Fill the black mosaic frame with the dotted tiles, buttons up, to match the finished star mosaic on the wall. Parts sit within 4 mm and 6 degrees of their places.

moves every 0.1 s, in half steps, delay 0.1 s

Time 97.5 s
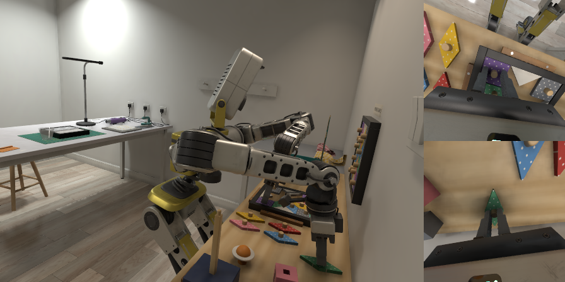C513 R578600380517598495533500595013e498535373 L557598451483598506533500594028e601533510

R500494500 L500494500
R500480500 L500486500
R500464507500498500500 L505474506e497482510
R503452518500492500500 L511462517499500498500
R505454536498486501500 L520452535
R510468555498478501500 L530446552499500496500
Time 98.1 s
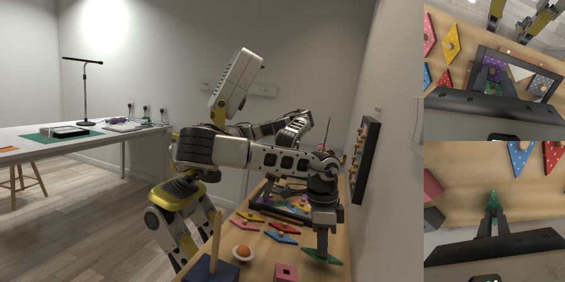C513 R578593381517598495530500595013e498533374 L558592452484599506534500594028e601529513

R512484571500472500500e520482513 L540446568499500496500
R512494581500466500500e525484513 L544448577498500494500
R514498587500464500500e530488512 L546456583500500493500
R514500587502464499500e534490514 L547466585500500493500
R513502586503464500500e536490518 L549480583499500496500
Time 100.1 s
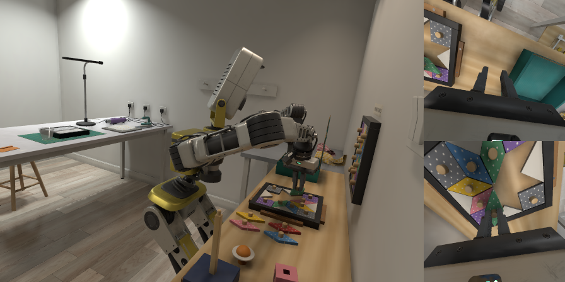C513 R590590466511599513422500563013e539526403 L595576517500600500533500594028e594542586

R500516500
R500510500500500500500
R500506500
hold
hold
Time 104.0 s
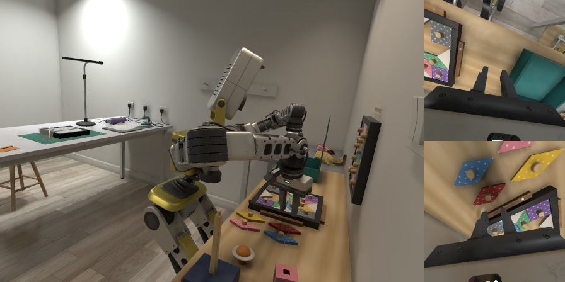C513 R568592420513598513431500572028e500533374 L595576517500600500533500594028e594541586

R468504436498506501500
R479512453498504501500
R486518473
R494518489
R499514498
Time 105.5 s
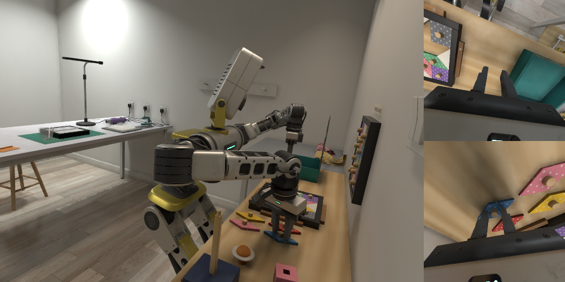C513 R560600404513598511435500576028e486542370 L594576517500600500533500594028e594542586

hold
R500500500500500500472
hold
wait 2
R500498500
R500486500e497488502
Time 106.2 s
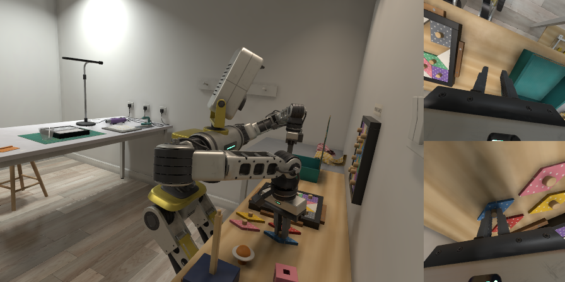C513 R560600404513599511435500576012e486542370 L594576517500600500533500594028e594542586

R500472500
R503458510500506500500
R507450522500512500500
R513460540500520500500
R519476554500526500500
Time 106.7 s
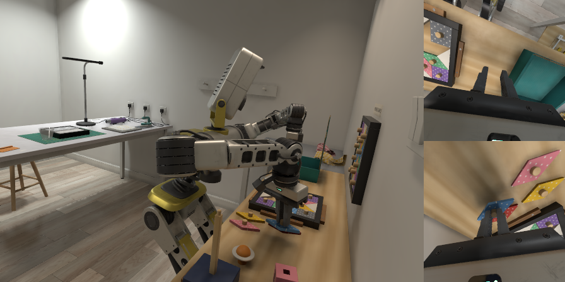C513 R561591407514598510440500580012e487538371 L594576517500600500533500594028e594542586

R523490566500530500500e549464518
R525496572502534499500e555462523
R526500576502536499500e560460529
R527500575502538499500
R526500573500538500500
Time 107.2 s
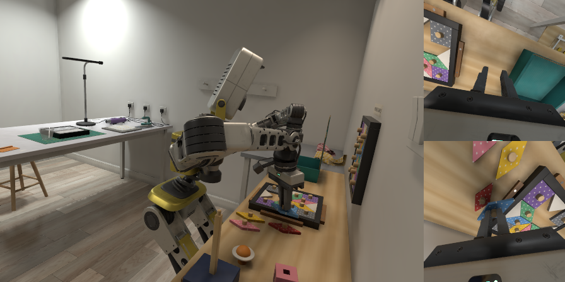C513 R567589426517598505466500594012e501528376 L594576517500600500533500594028e594541586

R524500575500536500500
R524500575502536499500
R524500575503538500500e561464559
R526500573503538500500
R526500573500536500500
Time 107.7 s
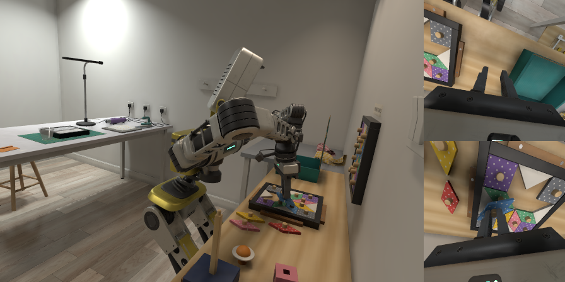C513 R574589446517599500501500600012e519519390 L594576517500600500533500594028e594541586

R524500575500536500500
R523500573500536500500
R522498569502534499500e539480574
R521500560502530499500
R514508545500522500500
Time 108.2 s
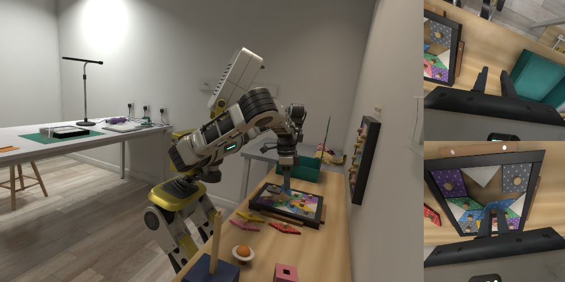C513 R580589466516599494533500594012e533513410 L595576517500600500533500594028e594541586

R509516528500514500500 L500500500
R504518515
R501518504502502499500
R500514500
R500508497500500500500
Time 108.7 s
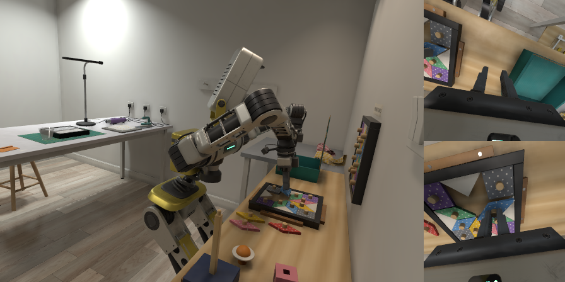C513 R582593471516599493542500591012e538513418 L594576517500600500533500594028e594541586

R500504497
R500502500
hold
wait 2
R500502500
R500504500
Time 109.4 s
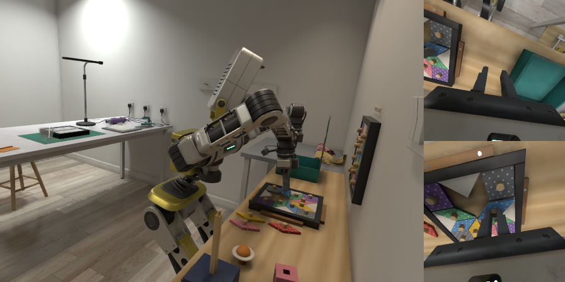C513 R582594471516599493541500591012e538513418 L594576517500600500533500594028e594541586

R500506500
R500508500
R500510500
R500510503
R500510503
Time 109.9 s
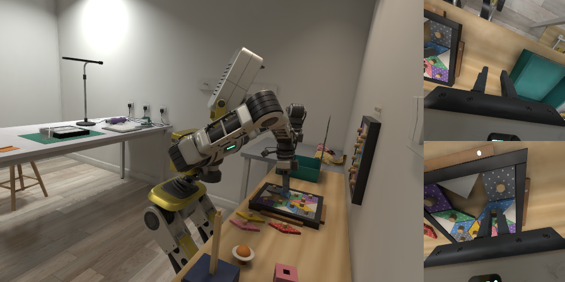C513 R582595471516599493542500591012e539514418 L594576517500600500533500594028e594541586

R501510502
hold
R500502500
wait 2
R500502500500500500516
hold
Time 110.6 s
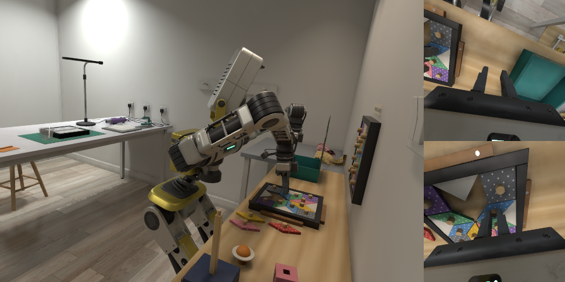C513 R582597471516598493541500591012e539515418 L594576517500600500533500594028e594541586

hold
hold
R500494500
R500484500
R495476494
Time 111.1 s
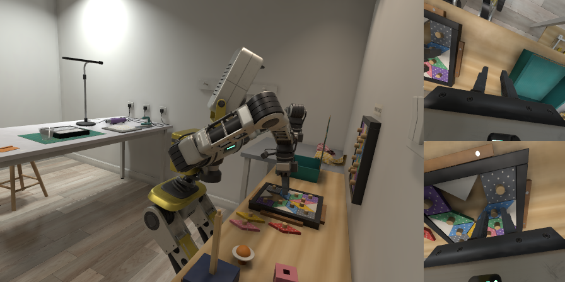C513 R582597471516599493541500591028e539515418 L594576517500600500533500594028e594541586

R486474485501502502500
R470480470502502503500e470484470
R455490454502502506500
R442498438502500506500
R434502430503500508500
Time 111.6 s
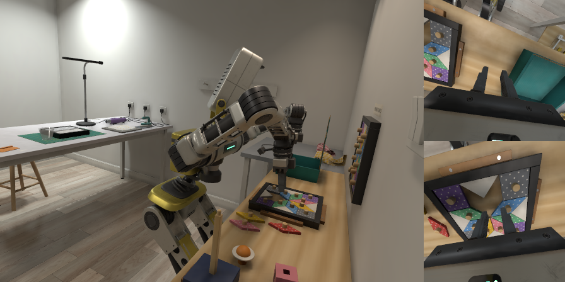C513 R574592464513599494543500590028e533512411 L594576517500600500533500594028e594541586

R428500426503502508500e433504426
R428500426505502509500e425506429
R428500426505502509500
R430500425502502509500
R432502428502502509500
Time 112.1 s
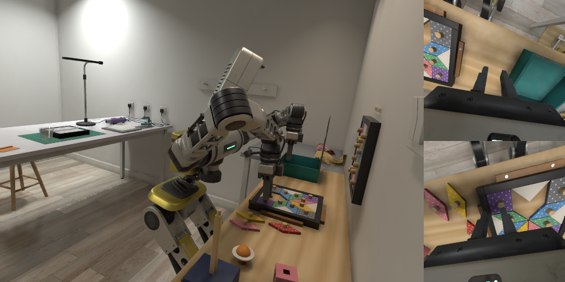C513 R555592444506600498544499590028e514514391 L594576517500600500533500594028e594541586

R437500435503502508500
R449504446502502506500e426528463
R465512461501500504500
R480518477499500506500
R493520490
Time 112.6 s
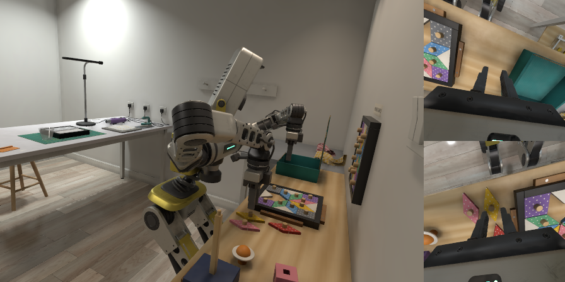C513 R542594429501600500544499590028e494522378 L594576517500600500533500594028e594541586

R499514498
R500506500
R500502500
hold
hold
R500510500
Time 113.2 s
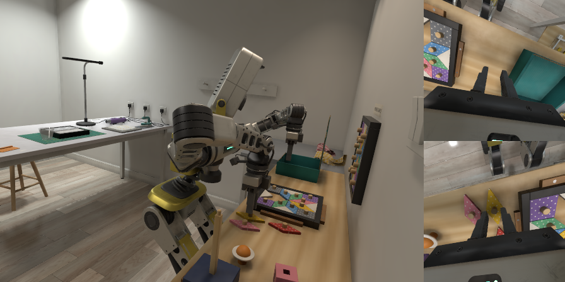C513 R542596429500600500545500589028e494523378 L594576517500600500533500594028e594541586

R500518500502500499500
R500520500
R498518501
hold
R500504500
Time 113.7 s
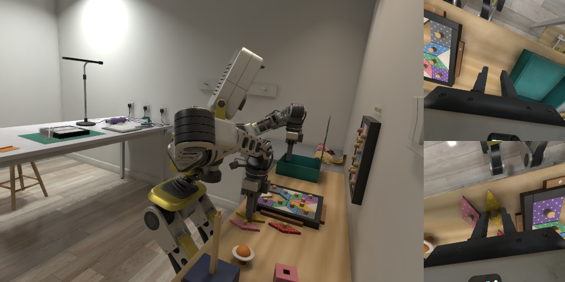C513 R541600429500600501545499590028e495525377 L594576517500600500533500594028e594541586

hold
hold
R500498500499502498472
hold
R500500500500500500500
hold
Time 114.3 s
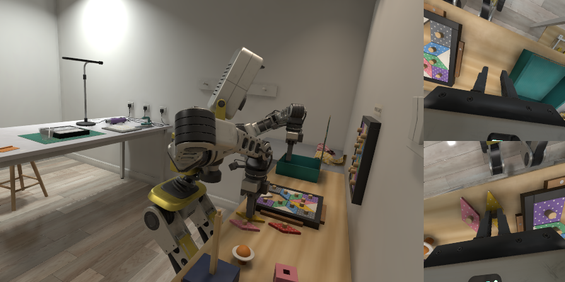C513 R541600429501600500545500589013e495525377 L594576517500600500533500594028e594541586

R500498500
R500486500
R503472500
R510458513500504500500
R519452525500508500500e517464525
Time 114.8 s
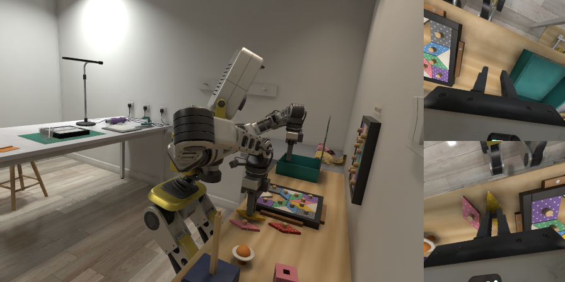C513 R542598429501600500545499589013e494524377 L594576517500600500533500594028e594541586

R535460546500512500500e545454539
R548476562500516500500e571456549
R559490573501520502500e588462559
R565498581502524499500e591470569
R567500584502524499500e588476576
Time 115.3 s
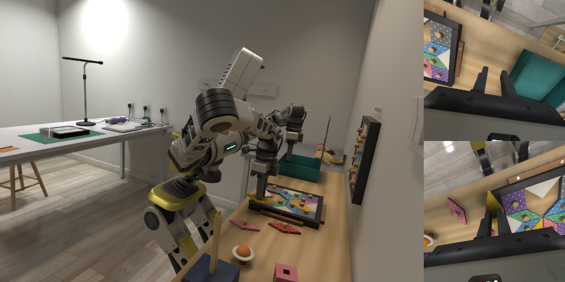C513 R552589442500600500556500583013e508513388 L594576517500600500533500594028e594541586

R566500586502524499500
R561500579502522499500
R555502569502520499500
R542510551500514500500
R527516532500510500500
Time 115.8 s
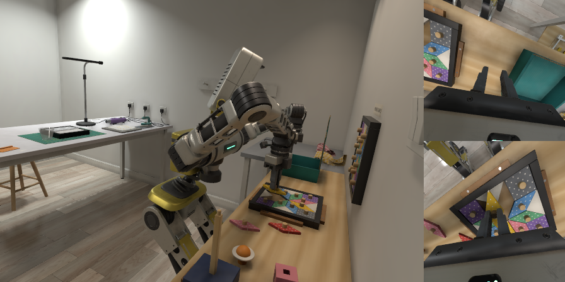C513 R568589464500600500572500569013e529510408 L594576517500600500533500594028e594541586

R514520515
R504520505e505500509
R500514500e501498504
R500506500
R500504500
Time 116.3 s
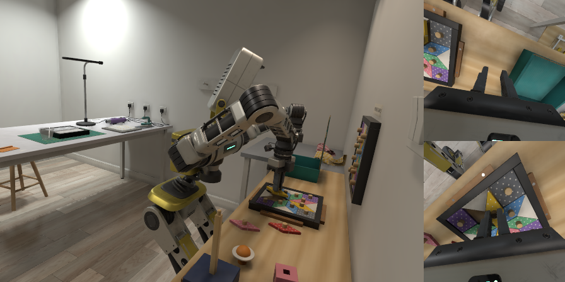C513 R572594468500600500575500566013e534511414 L594576517500600500533500594028e594541586

hold
hold
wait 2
R499502498
R499504498500502500500
R499506498
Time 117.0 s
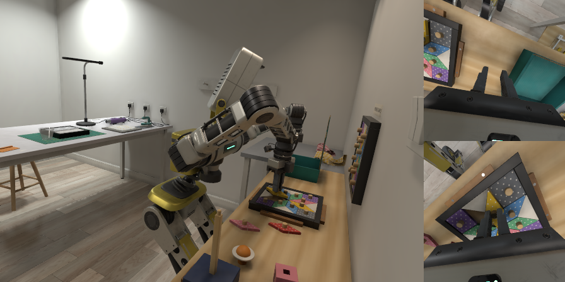C513 R572594468500600500575500566013e534511413 L594576517500600500533500594028e594541586

R500508500
R500510500
R498510501
R498510501
R498508501
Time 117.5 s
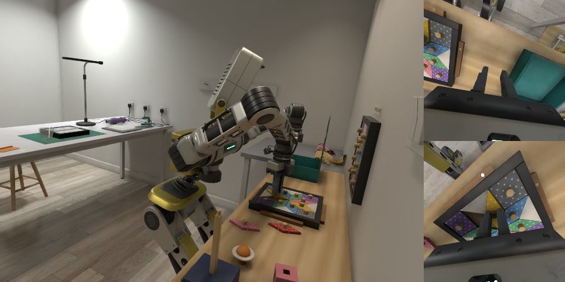C513 R572597468500600500576500565013e535512414 L594576517500600500533500594028e594541586

R500506500
hold
R500502500
hold
hold
R500502500500500500515
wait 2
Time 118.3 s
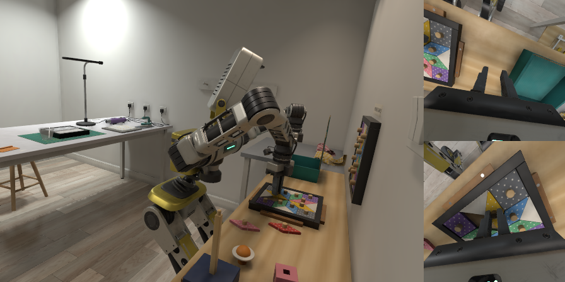C513 R572598468500600500576499565018e535512414 L594576517500600500533500594028e594541586

hold
R500494500
R500484500
R495474494
R487472483
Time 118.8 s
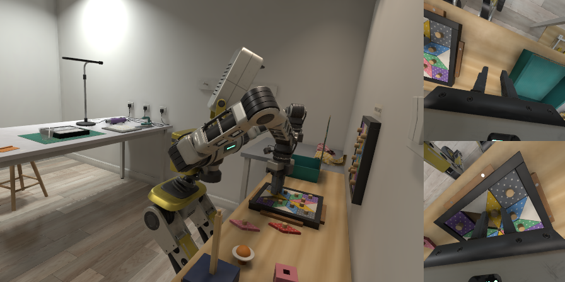C513 R572596468500600500576500565028e535512414 L594576517500600500533500594028e594541586

R474480462
R461490442
R448498426e435494439
R440500415e420498433
R436500410e412506429
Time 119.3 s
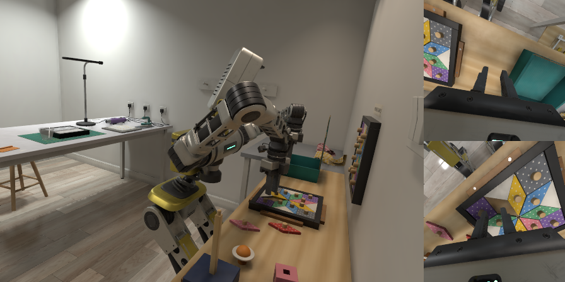C513 R562592454501600500576499565028e523510402 L594576517500600500533500594028e594542586

R435500409
R437500408
R435500406
R437500412e391544447
R443500420e400558456
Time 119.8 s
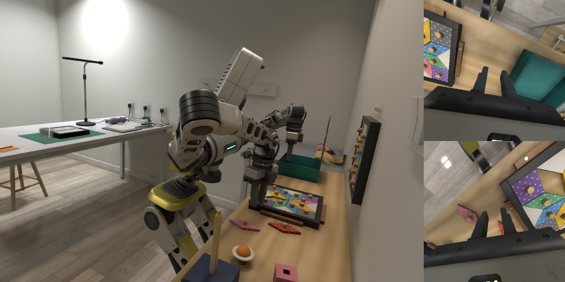C513 R545592429501600501576499565028e497516383 L594576517500600500533500594028e594542586

R454506434e422566464
R466514453e446554476
R481518472e472534486
R493518488e495524491
R499514496
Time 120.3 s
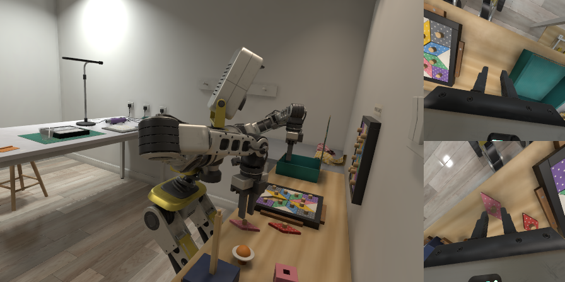C513 R535595416501600501576499565028e477530374 L594576517500600500533500594028e594541586

R500508500
R500502500
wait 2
R501508502498498501500
R501518502
R500520500
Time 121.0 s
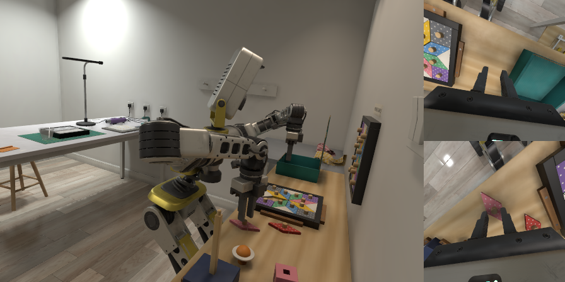C513 R535597416500600500576500566028e478532373 L594576517500600500533500594028e594541586

R500518500
Re504514495
hold
hold
hold
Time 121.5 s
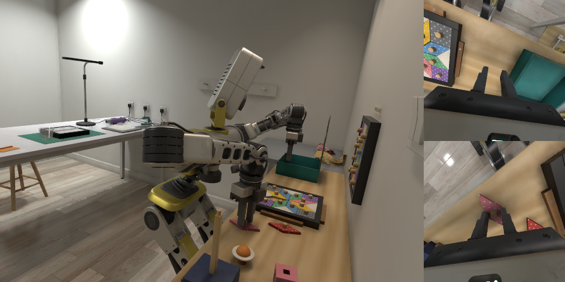C513 R535601416500600500575501566028e480534372 L594576517500600500533500594028e594542586

R500500500500500500472
hold
hold
hold
R500494500
R500480500
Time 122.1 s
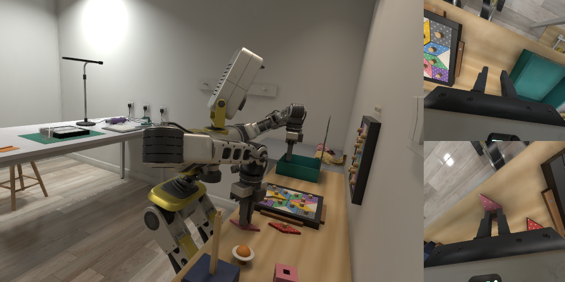C513 R535600416500600500575500566013e480534372 L594576517500600500533500594028e594541586

R504464505
R511452514500496500500
R523454530500492500500
R537468548500488500500e559446525
R548484562500484500500
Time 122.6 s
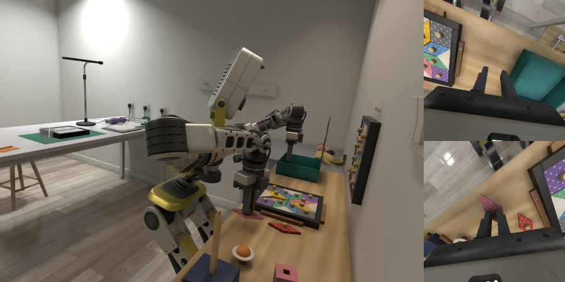C513 R538591420500600499573500568013e483529374 L594576517500600500533500594028e594541586

R554494570500482500500
R556500573502482499500
R557500575502482499500
R558500576502480499500e590476555
R558500576500480500500e585480558
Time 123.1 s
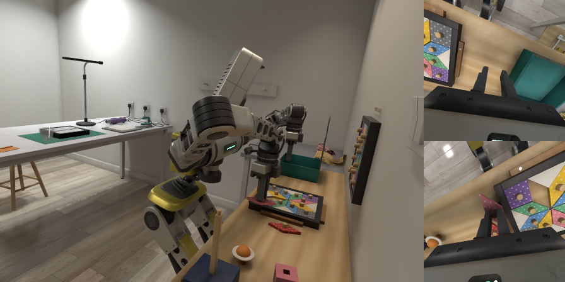C513 R552589438500600499562501579013e507518385 L594576517500600500533500594028e594541586

R555500571500482500500e577490557
R550502565502484499500e566498550
R542506551502486499500e552502541
R530512535502490499500
R516518521500494500500
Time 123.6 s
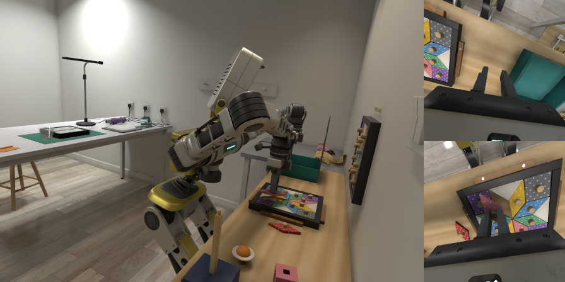C513 R566589456500600499548501588013e527515399 L594576517500600500533500594028e594541586

R506520508
R501516502
R500510500
R500506500
hold
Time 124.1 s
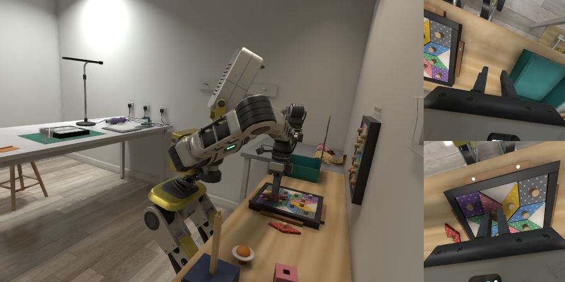C513 R568594459500600499546501589013e531517402 L594576517500600500533500594028e594541586

R500502500
hold
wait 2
R499500498
R499502498
R499506498
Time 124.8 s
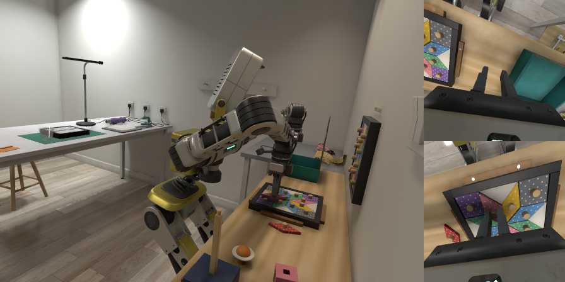C513 R568594459500600499546501589013e531517402 L594576517500600500533500594028e594541586

R500510500
R498510501
R497510500
R497508500
R499508498
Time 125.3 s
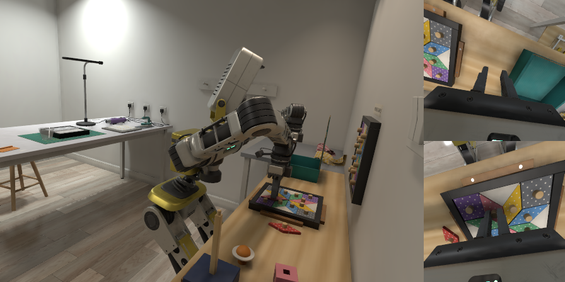C513 R567597459500600499546501589013e531518402 L594576517500600500533500594028e594541586

hold
R500502500
hold
hold
R500502500500500500515
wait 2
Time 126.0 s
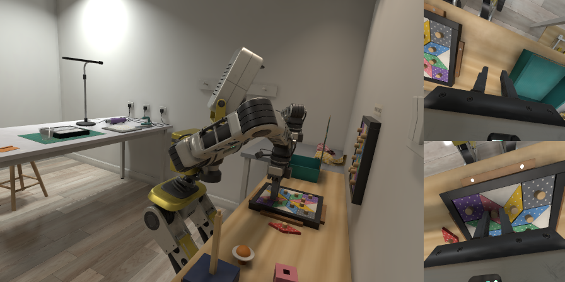C513 R567598459500600499546501589028e532518401 L594576517500600500533500594028e594541586

hold
R500490500
R500472500
R498446497
R491424492
R483410481e450468488
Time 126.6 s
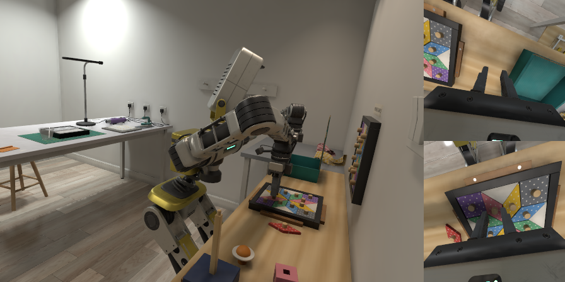C513 R567592459500600499546501589028e530517401 L595576517500600500533500594028e594541586

R474404470e440468481
R471416469
R479438476
R488464484
R495484494
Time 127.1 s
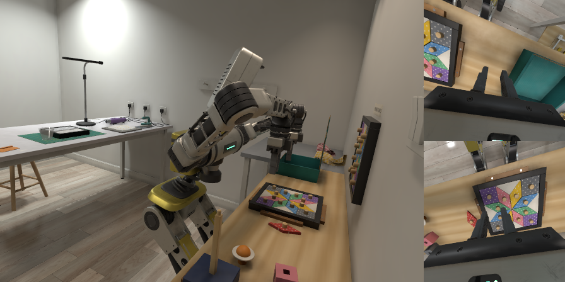C513 R561569452500600500546500589028e516510396 L594576517500600500533500594028e594541586

hold
hold
hold
hold
hold
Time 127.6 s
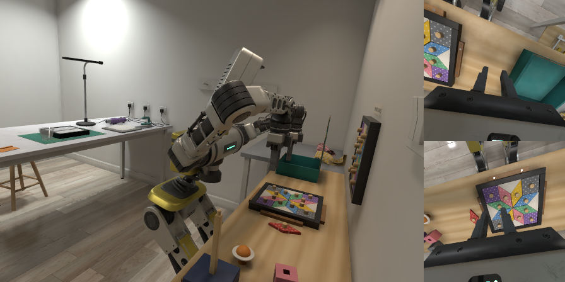C513 R561567451500600499546501589028e515510396 L594576517500600500533500594028e594541586

hold
hold
hold
hold
hold
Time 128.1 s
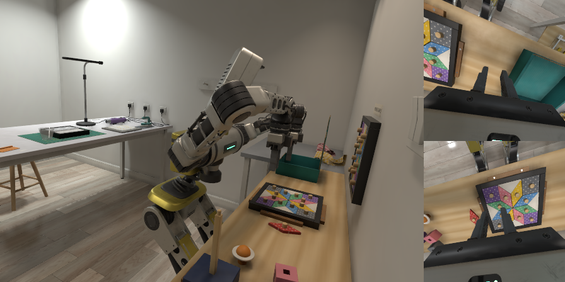C513 R561567451500600499546501589028e515510396 L594576517500600500533500594028e594541586

done
